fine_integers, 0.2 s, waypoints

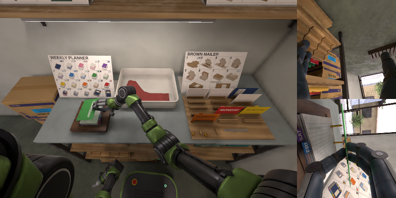R 467 365 915, -21 96 -19, -1 19 98, 0, tips 0 -6 145, 12 6 146, -12 7 146. L 159 366 460, 9 49 -87, -89 44 16, 126, tips 0 75 145, 12 -74 147, -12 -74 147. Base. Head 6 53. Camera 106 9 1522, 60 6 -80, 10 -100 0
46659,36499,91470,2181,-23008,-18898,0,0,-588,14479,1152,648,14561,-1152,663,14599,15917,36559,46021,-14044,23581,5544,12610,0,7518,14543,1151,-7408,14653,-1152,-7408,14654,0,0,0,985,9193

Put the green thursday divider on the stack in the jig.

47107,36526,90389,2234,-22708,-19006,27,0,1475,13340,1151,-1046,13685,-1152,-1161,13653,15937,36554,46017,-14043,23579,5545,12610,0,7520,14542,1151,-7410,14652,-1152,-7410,14652,13,10,0,970,9188
